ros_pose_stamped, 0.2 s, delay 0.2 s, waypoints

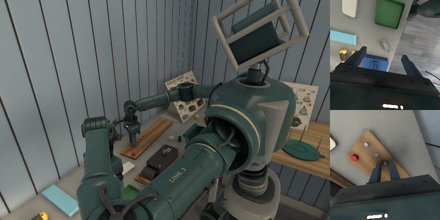R 566 -11 884, -1 0 -100, 92 -40 -1, 22. L 327 366 1028, 0 0 -100, -100 -1 0, 99. Base. Camera -48 632 1494, 48 -76 -43, -84 -54 1
right_pose: {position: {x: 0.5660, y: -0.0110, z: 0.8837}, orientation: {x: -0.837, y: -0.546, z: 0.002, w: 0.003}}
right_gripper: {position: 0.0218}
left_pose: {position: {x: 0.3275, y: 0.3659, z: 1.0281}, orientation: {x: 0.709, y: -0.705, z: 0.000, w: 0.003}}
left_gripper: {position: 0.0986}
base: {forward: 0.0000, left: 0.0000, turn_left: 0.000}

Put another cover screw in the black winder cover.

right_pose: {position: {x: 0.5658, y: -0.0116, z: 0.8768}, orientation: {x: -0.837, y: -0.546, z: 0.001, w: 0.002}}
left_pose: {position: {x: 0.3276, y: 0.3660, z: 1.0287}, orientation: {x: 0.706, y: -0.708, z: -0.003, w: 0.001}}
base: {forward: -0.0004, left: 0.0001, turn_left: 0.000}
